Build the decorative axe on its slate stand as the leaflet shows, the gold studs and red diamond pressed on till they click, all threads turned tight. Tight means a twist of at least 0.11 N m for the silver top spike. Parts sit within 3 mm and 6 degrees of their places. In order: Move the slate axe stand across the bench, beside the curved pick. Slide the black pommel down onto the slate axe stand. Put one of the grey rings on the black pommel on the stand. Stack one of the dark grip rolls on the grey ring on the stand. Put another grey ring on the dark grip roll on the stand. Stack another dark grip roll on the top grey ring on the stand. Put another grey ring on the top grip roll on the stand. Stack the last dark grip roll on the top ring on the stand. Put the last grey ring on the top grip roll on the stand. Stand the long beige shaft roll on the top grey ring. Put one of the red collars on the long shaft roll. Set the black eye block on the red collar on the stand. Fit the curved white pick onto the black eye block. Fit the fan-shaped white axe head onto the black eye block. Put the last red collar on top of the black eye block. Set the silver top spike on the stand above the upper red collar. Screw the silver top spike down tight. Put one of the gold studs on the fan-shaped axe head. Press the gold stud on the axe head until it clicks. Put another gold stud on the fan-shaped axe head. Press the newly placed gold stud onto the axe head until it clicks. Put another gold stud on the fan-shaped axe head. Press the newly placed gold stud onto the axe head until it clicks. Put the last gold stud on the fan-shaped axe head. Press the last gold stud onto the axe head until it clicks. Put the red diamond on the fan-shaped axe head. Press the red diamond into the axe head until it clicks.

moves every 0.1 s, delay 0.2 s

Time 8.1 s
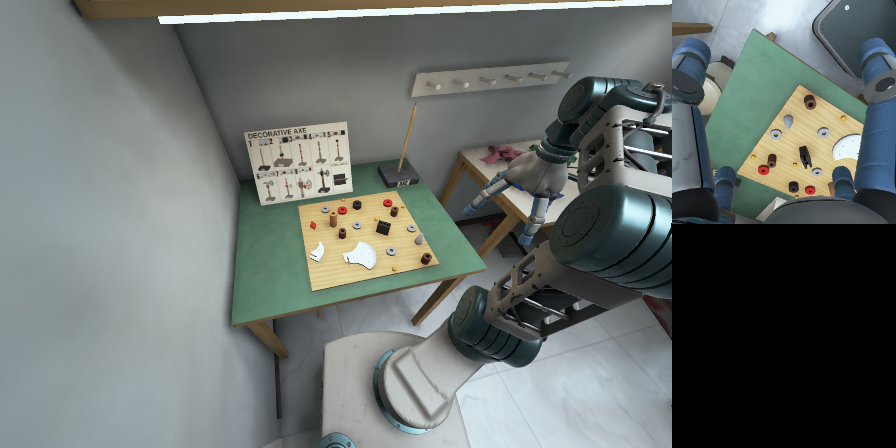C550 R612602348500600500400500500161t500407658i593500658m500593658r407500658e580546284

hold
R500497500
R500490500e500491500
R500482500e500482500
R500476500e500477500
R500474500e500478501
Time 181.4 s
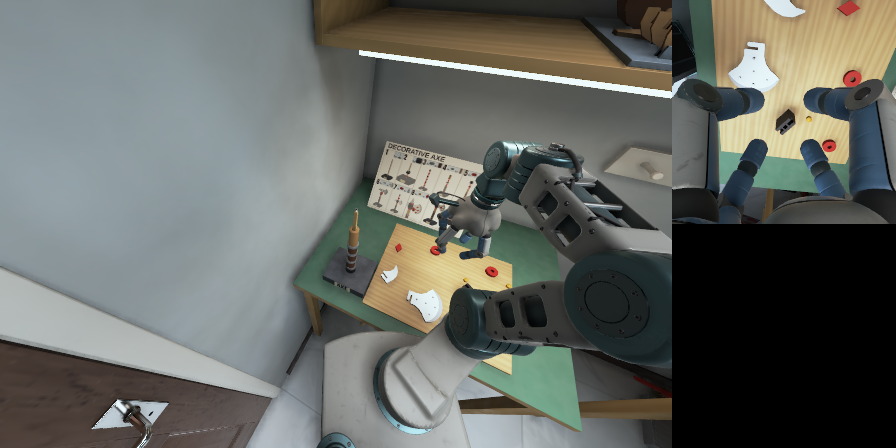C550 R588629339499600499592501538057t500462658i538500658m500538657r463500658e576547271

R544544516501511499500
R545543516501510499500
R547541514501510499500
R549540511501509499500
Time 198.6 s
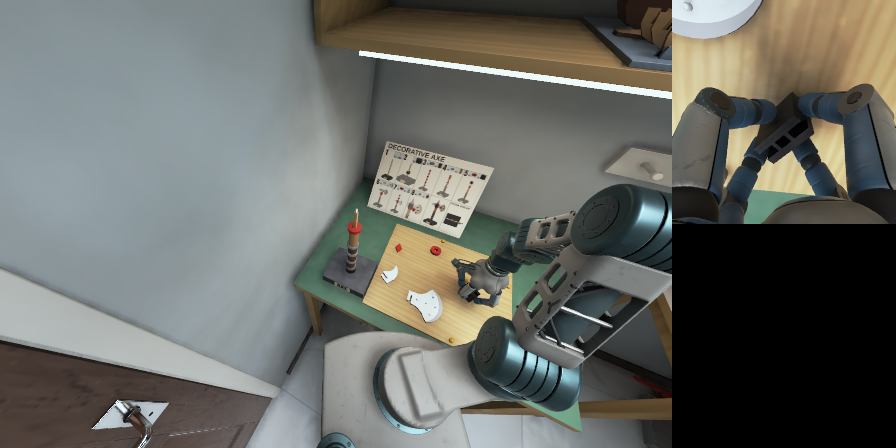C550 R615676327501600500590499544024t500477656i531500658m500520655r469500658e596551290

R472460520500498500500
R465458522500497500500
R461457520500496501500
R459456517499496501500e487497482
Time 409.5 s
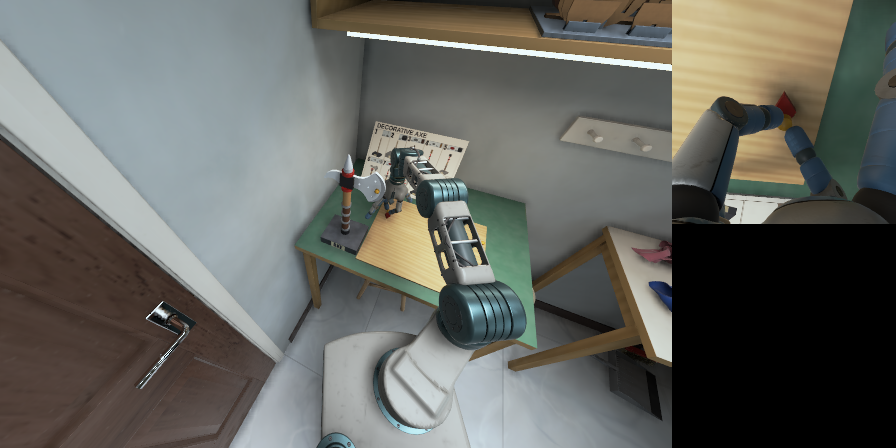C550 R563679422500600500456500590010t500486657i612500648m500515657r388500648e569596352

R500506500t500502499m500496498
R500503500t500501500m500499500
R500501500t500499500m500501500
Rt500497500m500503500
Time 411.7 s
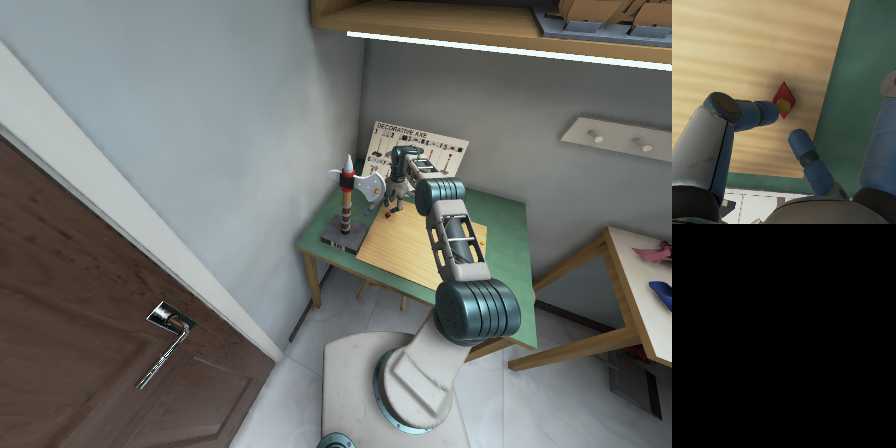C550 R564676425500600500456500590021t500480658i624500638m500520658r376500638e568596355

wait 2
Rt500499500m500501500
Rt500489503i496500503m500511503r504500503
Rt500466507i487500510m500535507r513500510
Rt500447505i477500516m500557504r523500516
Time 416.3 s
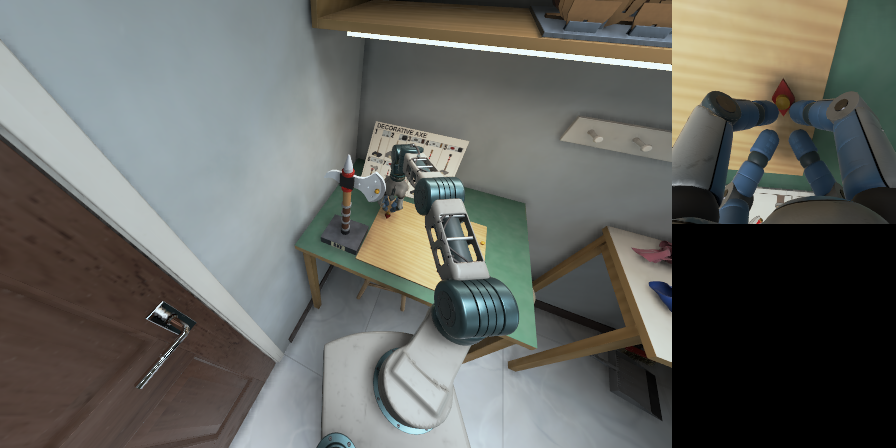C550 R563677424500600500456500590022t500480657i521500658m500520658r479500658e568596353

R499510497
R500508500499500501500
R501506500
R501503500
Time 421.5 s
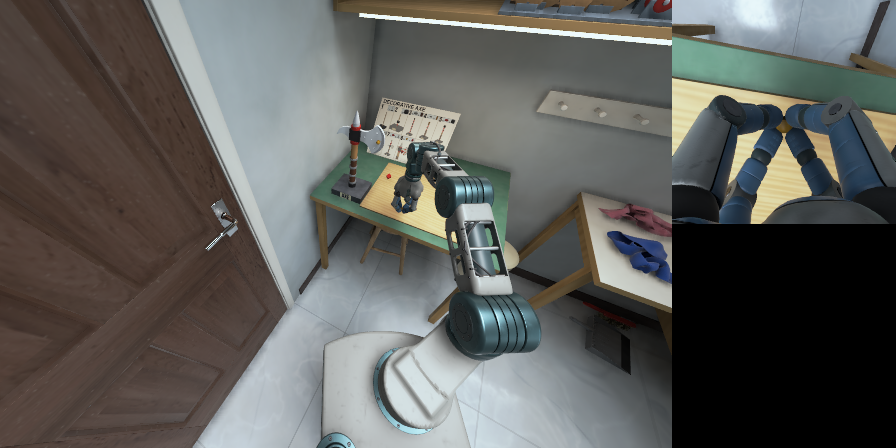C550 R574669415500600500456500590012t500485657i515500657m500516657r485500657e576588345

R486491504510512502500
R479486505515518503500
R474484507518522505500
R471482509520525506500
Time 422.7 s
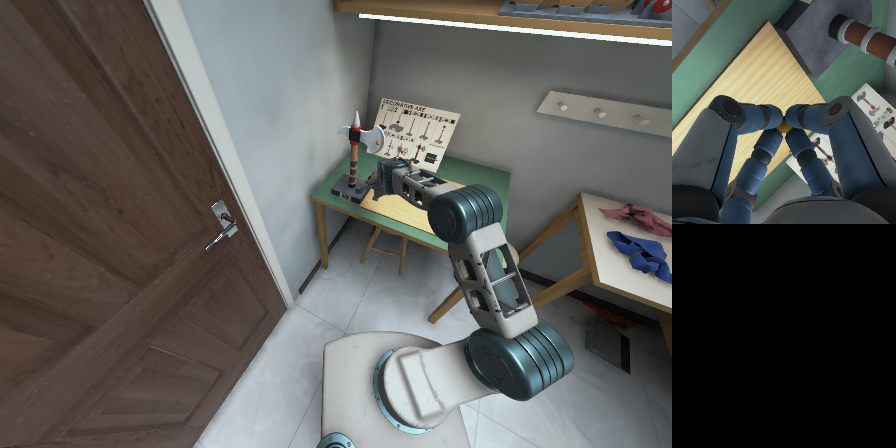C550 R546649427510574567548438562012t500485657i515500657m500516657r485500657e560577320

R482478512525524512500
R484478512527522512500
R487478513528521512500e469531507
R490478515529520512500
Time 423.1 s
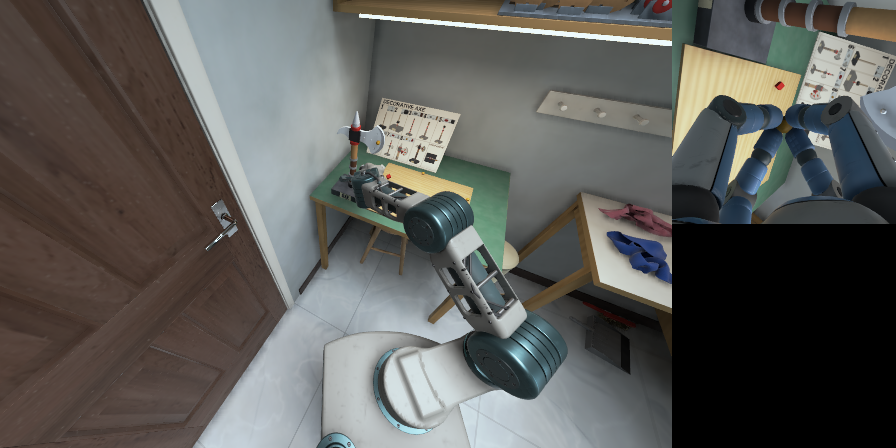C550 R539639433525550583574435517012t500485657i515500657m500516657r485500657e549582320

R492479516530518512500
R495480517529515510500
R498482517527512508500
R500487515522509505500
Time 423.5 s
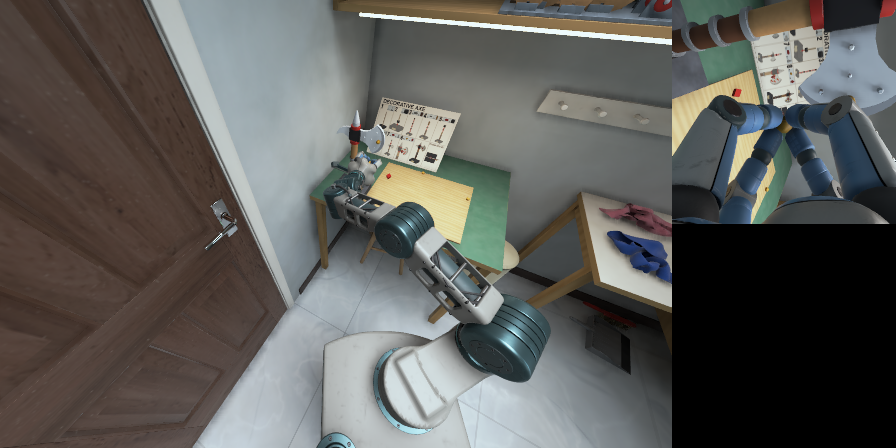C550 R536628439541520589583451473012t500485657i515500657m500516657r485500657e537596327

R501491511516507503500
R502496506509504501500
hold
hold
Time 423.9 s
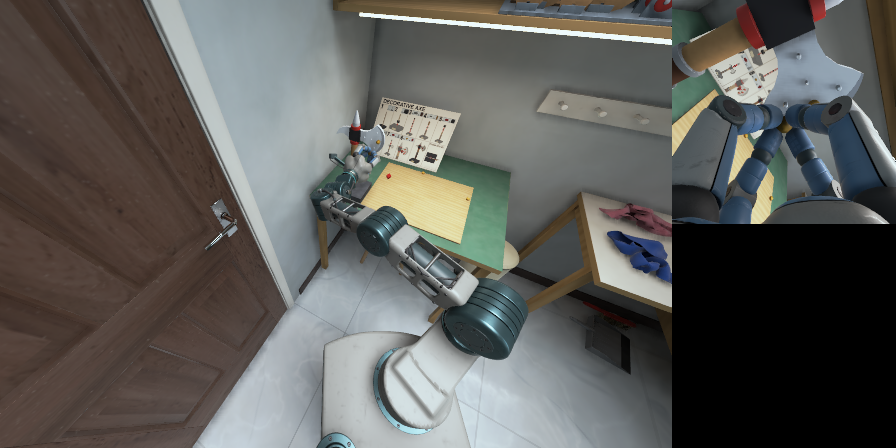C550 R536623444549501587582465455012t500485657i515500657m500516657r485500657e530605334

R500500500
hold
hold
R502500504
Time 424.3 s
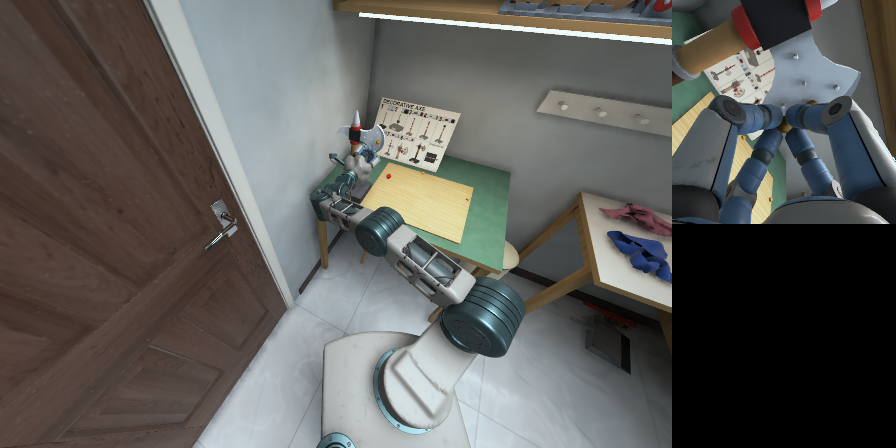C550 R536623444549501587582465454012t500485657i515500657m500516657r485500657e530606334

R504500507
R506500510
R506500511
R505500510
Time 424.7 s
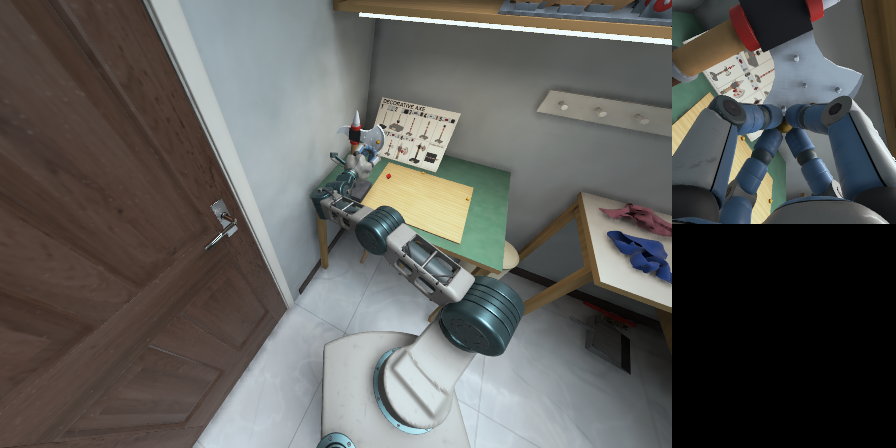C550 R538623447549501587582465454012t500485657i515500657m500516657r485500657e531606336

R503501507
R502500504501500500500
hold
hold
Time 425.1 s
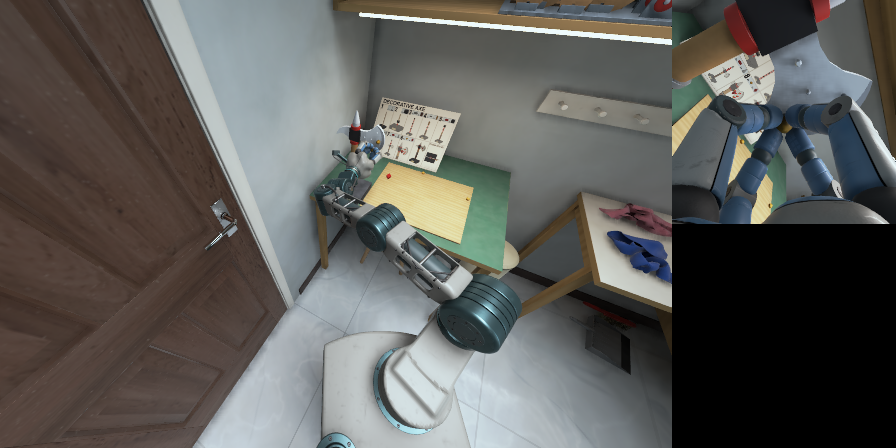C550 R539623450549500587582465454012t500485657i515500657m500516657r485500657e531607338

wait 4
R499500499
hold
hold
hold
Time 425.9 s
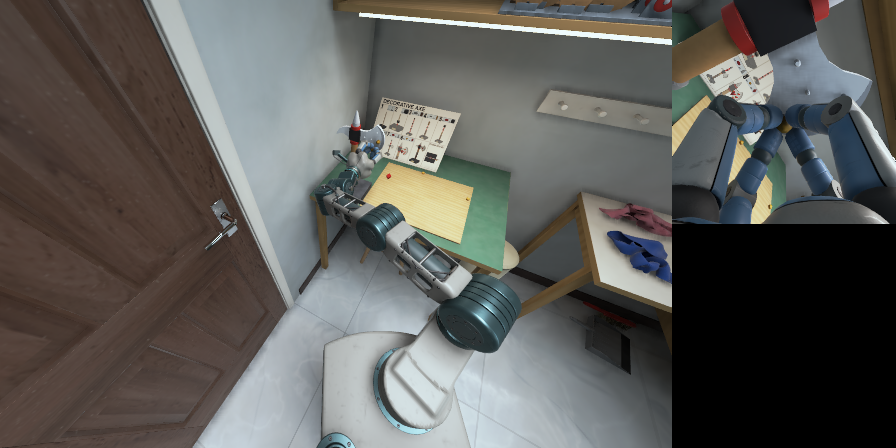C550 R539623450549500587582465454012t500485657i515500657m500516657r485500657e531607338

R501500501
R502500502499500500500
R503500503
R503500504m500496498
R503500505500498500500
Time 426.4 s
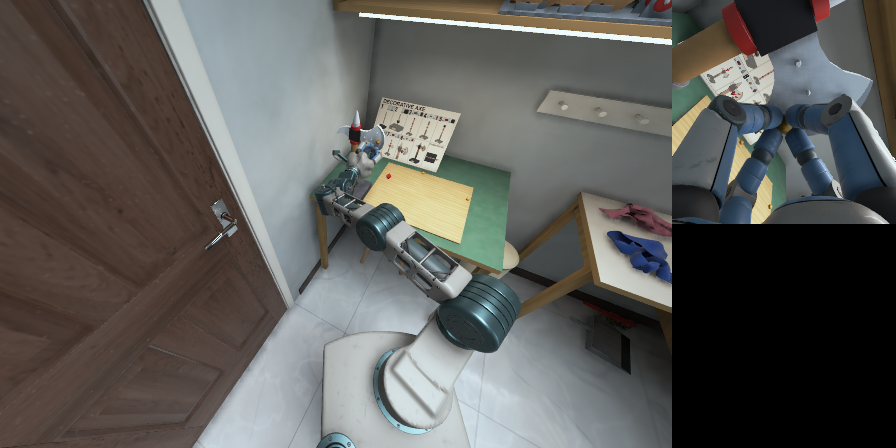C550 R540623450549501587582465454012t500485657i515500657m500516657r485500657e531607338

R503500505500496500500
R505499504500494500500
R505499504500492500500
R505500504500493500500
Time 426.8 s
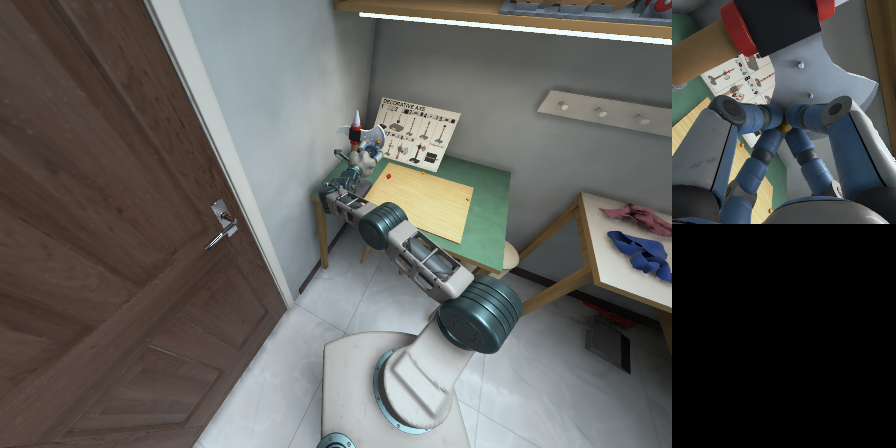C550 R541623452546501589583465457012t500485657i515500657m500515657r485500657e535606338

R504500503500494500500
R502499502500496500500
R501498501
R500499500
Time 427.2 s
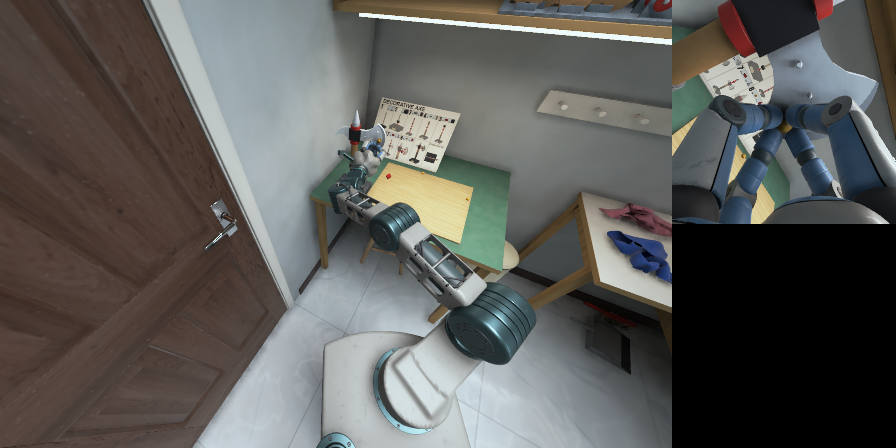C550 R542623454538500593587465465012t500485657i515500657m500515657r485500657e540603335

R500500500
R501501500
hold
R500502501
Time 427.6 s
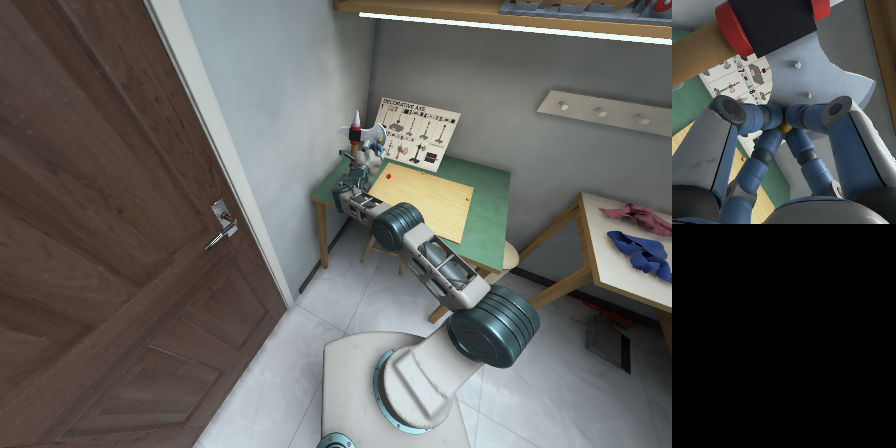C550 R542623454537501593587465466012t500485657i515500657m500515657r485500657e540603335

hold
R499500501
hold
R499499501
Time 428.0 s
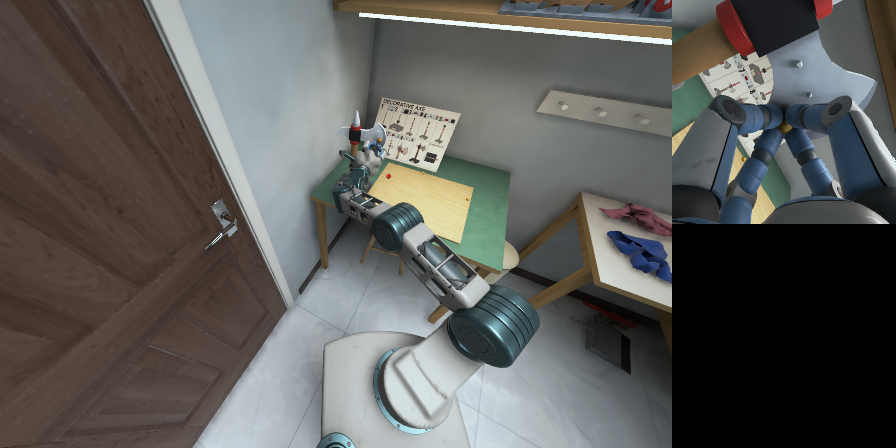C550 R543623454537500593587465465012t500485657i515500657m500515657r485500657e540603336

hold
R500499500
R500499500
R501499501500499500500
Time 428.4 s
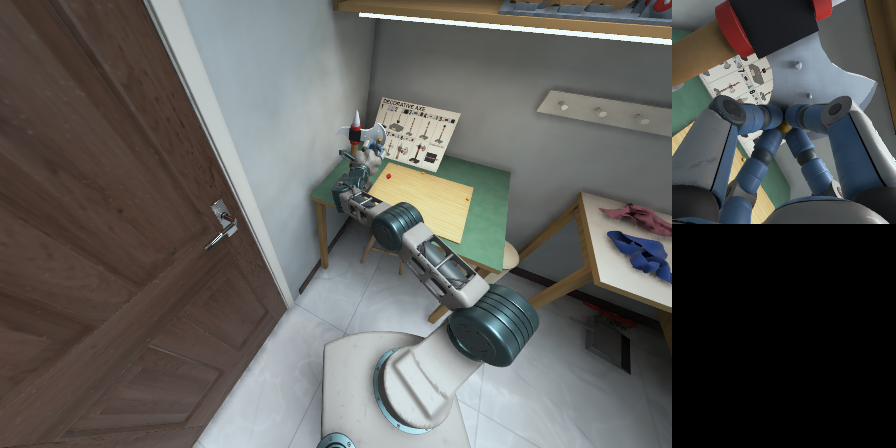C550 R542623454537501593587465465012t500485657i515500657m500515657r485500657e540603336

R501501501500498500500
R501501501
Rm500497499
Rt500501500i499500500m500499500r501500500
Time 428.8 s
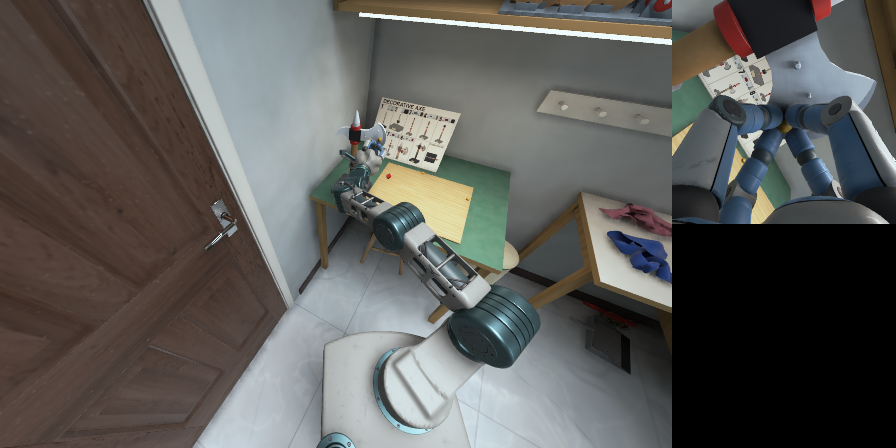C550 R543623455535501593588465467012t500485657i515500657m500515657r485500657e541603335

Rt500499500i501500500m500501500r499500500
R500500500t500496500i503500500m500503500r497500500
Ri503500500r497500500
Rt500498500
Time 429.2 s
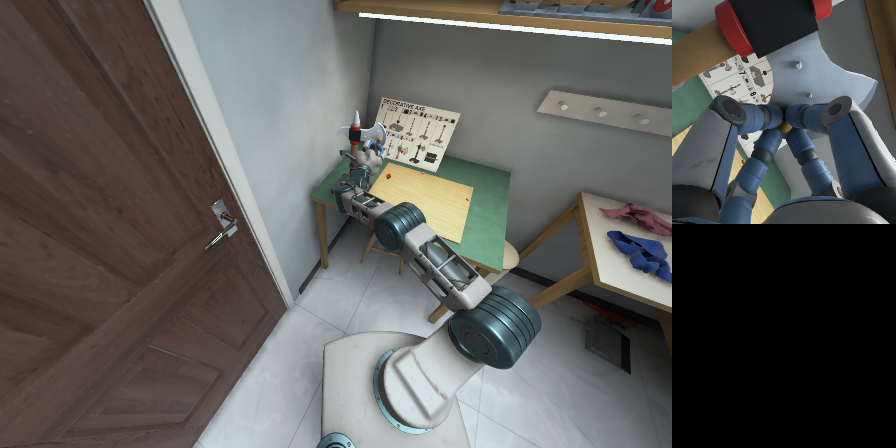C550 R543623455535500594588465467014t500484657i516500658m500517657r484500658e541603335

hold
hold
R500500498
R499499495
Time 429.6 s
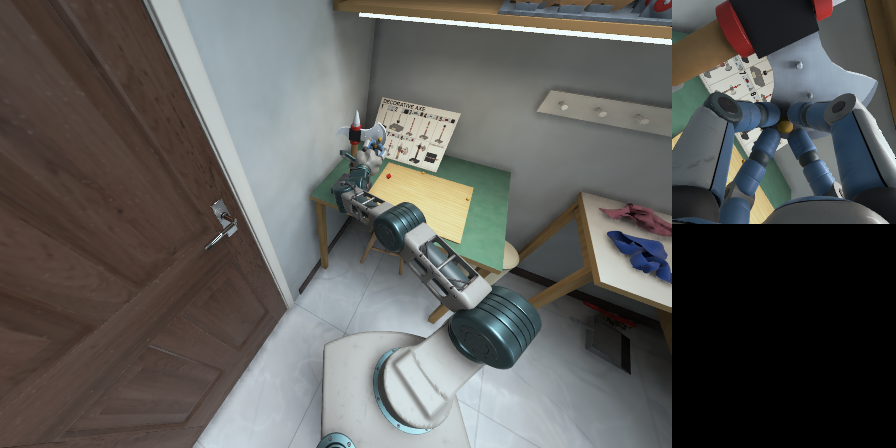C550 R543623455535501594588465467018t500482657i518500658m500519657r481500658e541603335

R497499491
R495499487i501500500r499500500
R494500485t500499501m500501500
R496500487i501500500
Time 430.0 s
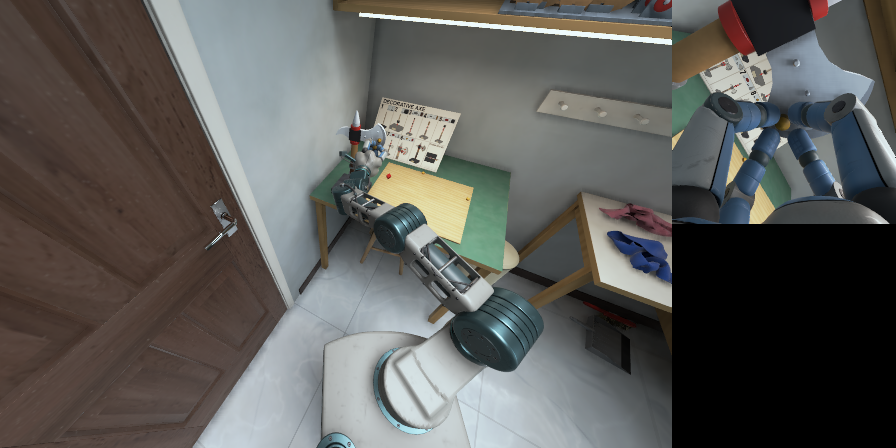C550 R541623451535501594588465467018t500482657i519500658m500519657r481500658e541602333

R497500492i501500500
hold
R500500500
hold
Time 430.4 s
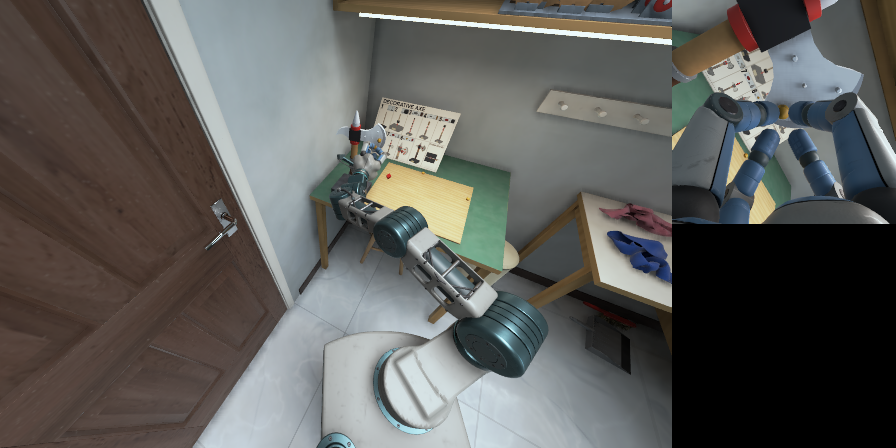C550 R540623448535501594588465467020t500481658i520500658m500520657r480500658e540601330

hold
Rt500496501i506500502m500504502r494500502
Rt500478506i530500507m500522506r471500507
Rt500452506i561500504m500548506r430500501
Rt500446502i591500483m500563500r410500484
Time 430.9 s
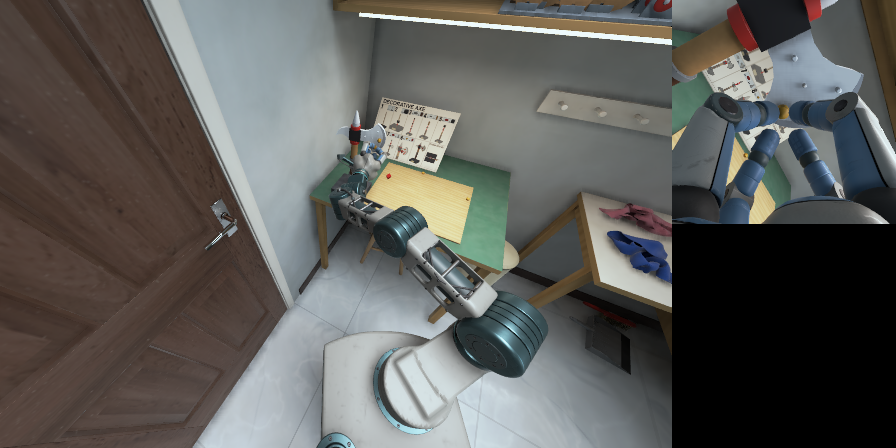C550 R540623448535501594588465467024t500478658i522500659m500521658r478500659e540601330

Rt500450495i577500476m500555495r430500481
Rt500468493r461500482
Ri520500486m500516495r485500490
Ri509500492r491500493
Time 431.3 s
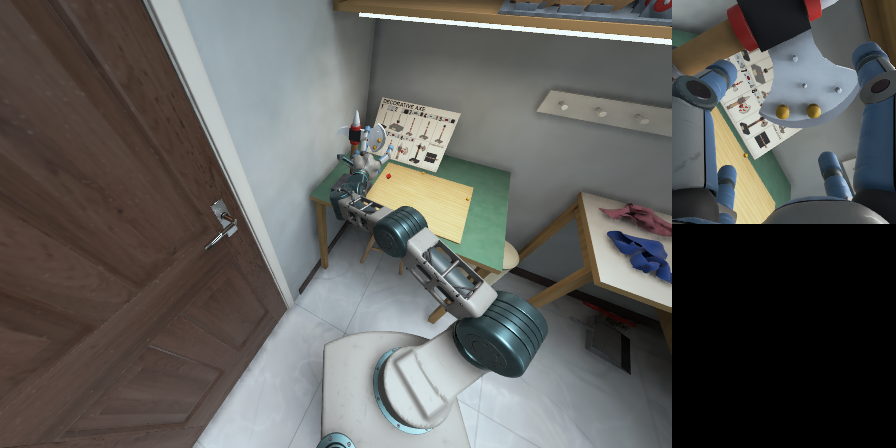C550 R540623448535501594588465467148t500417661i610500649m500584661r392500651e540601330

Rr493500494
R502501501499497500500t500511500m500489500r493500493
R506502504497491501500t500512500i501500499m500488500e521492489
R512503505496485503500m500489500r497500497e534483485
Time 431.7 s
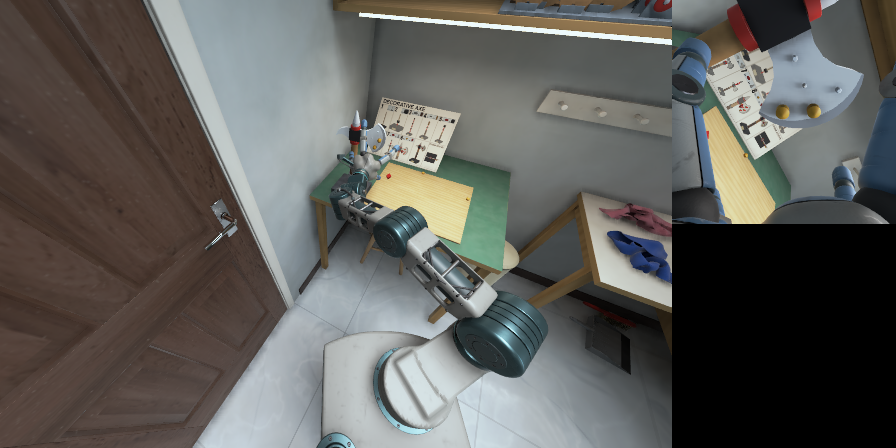C550 R540623448535501594588465468161t500407658i624500639m500593658r380500642e541601330

R515503505494479504500t500510499m500490499e545473483
R515504505493475504500t500511499m500490499e552471484
R517501502494473506500t500511500m500489500
R518500500495473507500t500512500m500488500
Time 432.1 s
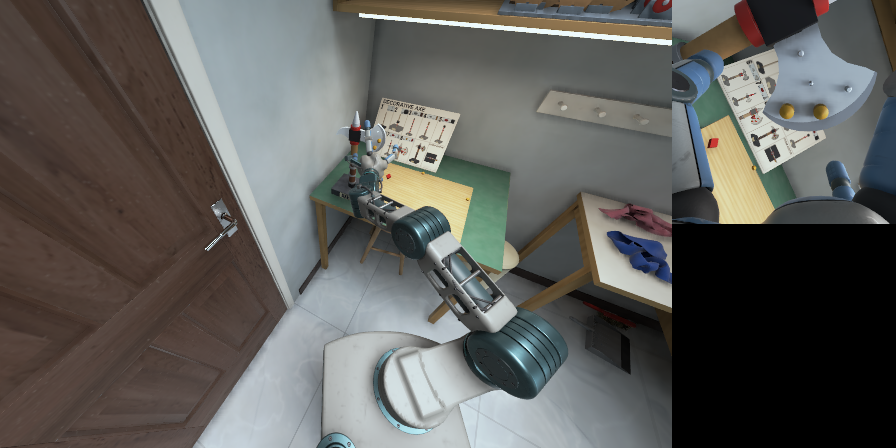C550 R544625450513508599594466490137t500422658i624500638m500578658r376500638e558592324

R519497500496473509500t500512500m500488500
R519495500497473510500t500512500m500488500
R522493499497474511500t500512500m500488500
R523493499497474512500t500512500m500488500
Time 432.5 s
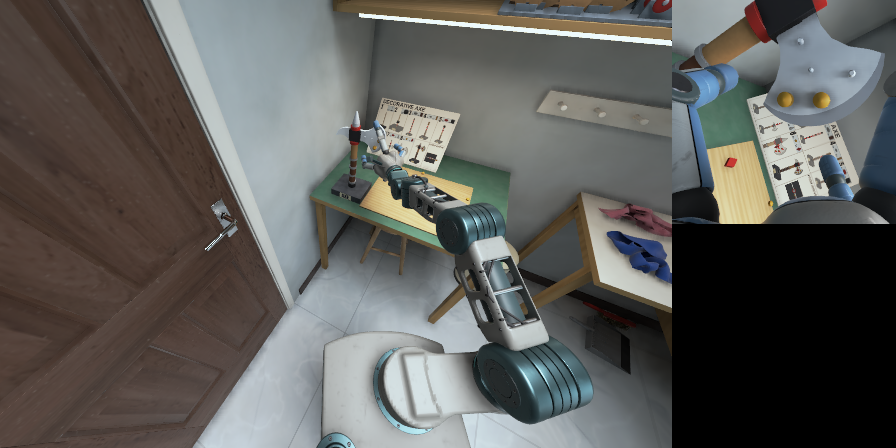C550 R550625451476513596594477526108t500437657i624500638m500565658r376500638e579588323

R524494500497475512500t500512500m500488500
R521497499497479511500t500512500m500488500
R516499498497484508500t500512500m500488500
R509499498498489505500t500512500m500488500
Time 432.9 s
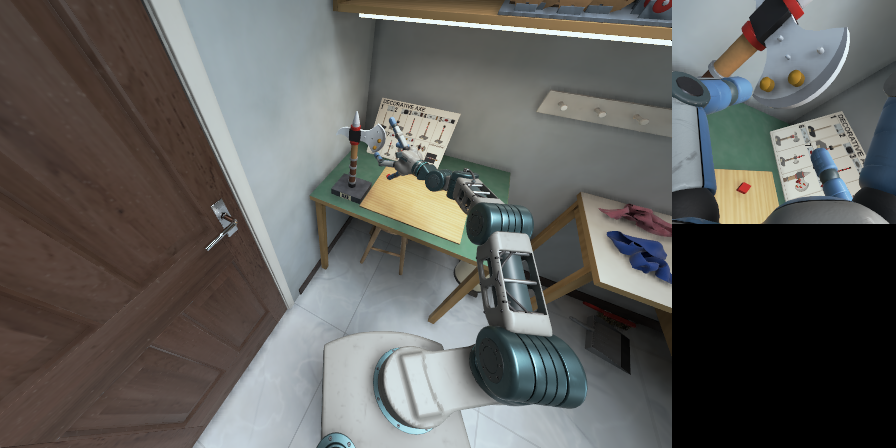C550 R559623450444511582582494557080t500452658i624500638m500551658r376500638e598598333

Rt500505500m500487500
Rt500505500m500494500
Rt500504500m500494500
Rt500503499i499500501m500497499r501500501
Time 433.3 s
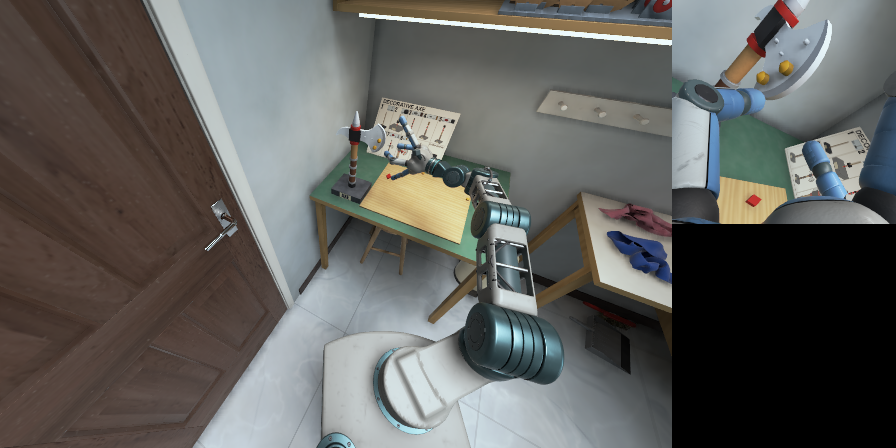C550 R562622449434509574575500567055t500464658i624500638m500537658r376500638e602602337

Rt500501500i500500499m500499500r499500500
R495501501500499500500t500504499i498500501m500493498r501500501
R490501503500498500500t500499500i500500499m500499500r499500500
R484502506500497500500t500503499i499500501m500494498r502500501
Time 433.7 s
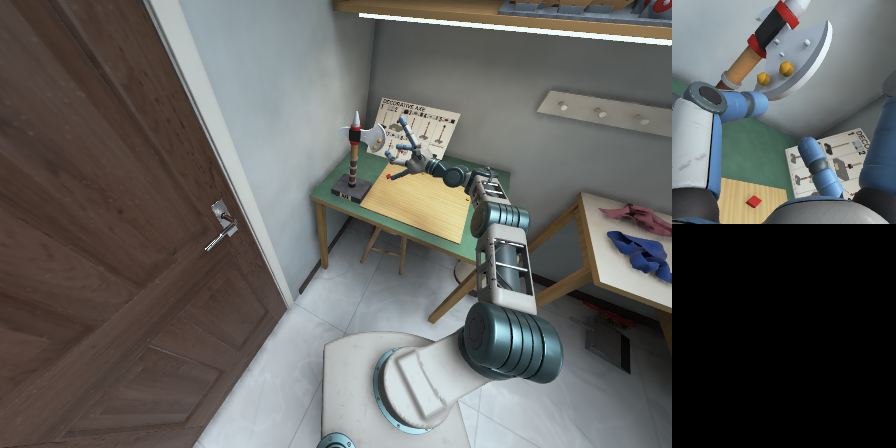C550 R562622449434509574575500567048t500467657i624500638m500534657r376500638e602603338

R481502508500496500500t500499501m500502501r500500499e492511514
R479501508500495500500i501500500
R480500506500495501500r499500499
R480501504500495500500r501500501
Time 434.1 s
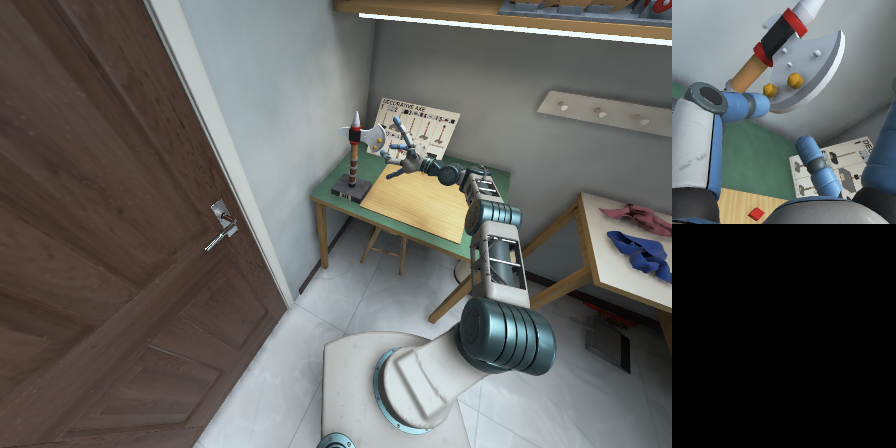C550 R555623452430509571571500570043t500469657i623500639m500530657r377500639e598606343

R481501502500496500500r501500502
R484501501500497500500r500500501
R489500500500497500500r499500499
R494500500
